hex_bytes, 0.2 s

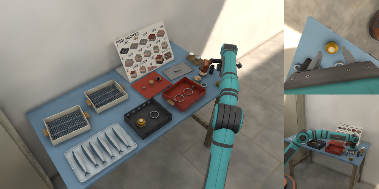R 484 1076 1175, 0 100 0, -12 0 -99, 62. Base. Camera 1933, -2 72 70, 100 3 0

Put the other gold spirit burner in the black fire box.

7F88068CE8008008006EA800800800
